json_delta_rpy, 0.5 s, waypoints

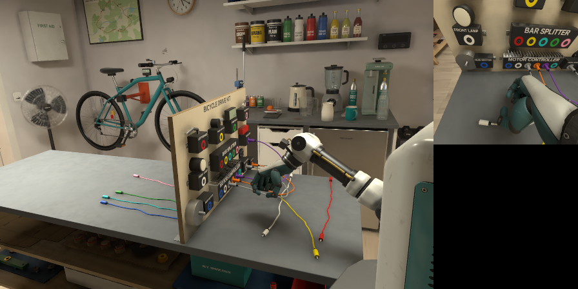R 539 -335 97, -6 49 -87, 100 -1 -7, 12, tips 17 28 107, 18 66 108, 6 44 74, -10 40 66, -21 39 59. Base. Camera -17 399 560, 69 -67 -29, -71 -71 -5

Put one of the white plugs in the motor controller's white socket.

{"arm": {"position": {"x": -24.3, "y": -3.4, "z": -33.3}, "rotation": {"roll": -0.3, "pitch": -4.3, "yaw": 17.0}, "thumb": {"thumb_x": 0.0, "thumb_y": -0.2, "thumb_z": 0.0}, "index": {"index_x": 0.0, "index_y": -0.2, "index_z": -0.1}, "middle": {"middle_x": 0.0, "middle_y": -0.1, "middle_z": 0.6}, "ring": {"ring_x": 0.0, "ring_y": 0.0, "ring_z": 0.1}, "little": {"little_x": 0.2, "little_y": 0.0, "little_z": 0.1}}, "base": {"forward": 0.0, "left": -0.1, "turn_left": 0.0}}
